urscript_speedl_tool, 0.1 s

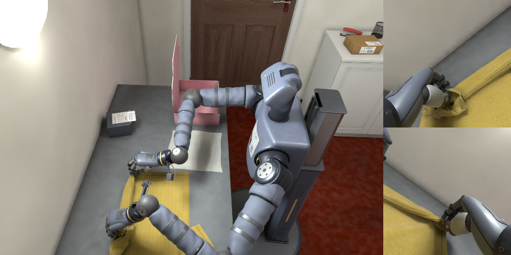R -238 1034 768, -56 83 1, -83 -56 2, 0, tips 15 42 123, 21 54 126, 4 54 125, -12 49 122, -28 51 110. L -258 1042 524, -10 99 0, 99 10 -3, 0, tips 16 -45 121, 21 -58 124, 4 -56 124, -12 -55 122, -27 -57 109. Base. Camera 1879, 1 70 71, 100 -1 0

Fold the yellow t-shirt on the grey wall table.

speedl(in_tool([0.000, 0.000, 0.000, 0.00, 0.00, 0.00]), a=5) # right
rq_move(255) # right
set_thumb([0.000, 0.000, 0.000]) # right
set_index([0.000, 0.000, 0.000]) # right
set_middle([0.000, 0.000, 0.000]) # right
set_ring([0.000, 0.000, 0.000]) # right
set_little([0.000, 0.000, 0.000]) # right
speedl(in_tool([0.000, 0.000, 0.000, 0.00, 0.00, 0.00]), a=5) # left
rq_move(255) # left
set_thumb([0.000, 0.000, 0.000]) # left
set_index([0.000, 0.000, 0.000]) # left
set_middle([0.000, 0.011, -0.007]) # left
set_ring([0.000, 0.013, 0.000]) # left
set_little([-0.002, 0.014, 0.000]) # left
set_base([0.000, 0.000, 0.00])
